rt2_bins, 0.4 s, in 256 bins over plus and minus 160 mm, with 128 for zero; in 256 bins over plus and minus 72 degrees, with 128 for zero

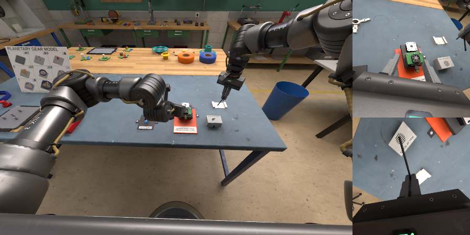R 645 -243 131, 0 0 -100, 58 82 0, 3. L 563 2 124, 74 -33 -59, -38 -92 5, 60. Base. Head 1 48. Camera 130 3 522, 67 2 -74, 3 -100 0

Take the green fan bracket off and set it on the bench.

0 128 128 128 128 128 128 255 133 104 121 136 136 157 115 128 128 128 128 128
